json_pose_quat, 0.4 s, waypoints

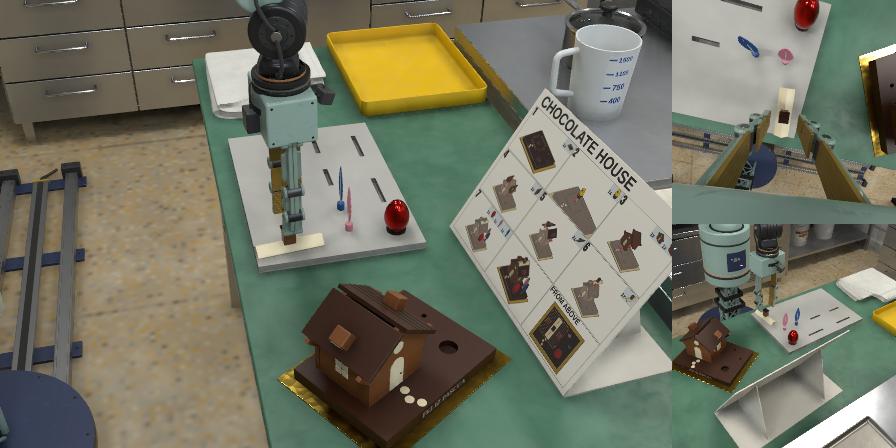R 680 -154 96, 0 0 -100, 9 -100 0, 54. Camera 512 -1253 909, 18 78 -61, 97 -23 0
{"arm": {"position": [0.680, -0.154, 0.096], "rotation": [0.000, 0.999, 0.047, -0.001], "gripper": 0.054}}

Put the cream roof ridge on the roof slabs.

{"arm": {"position": [0.681, -0.154, 0.081], "rotation": [-0.001, 0.999, 0.047, -0.001], "gripper": 0.046}}
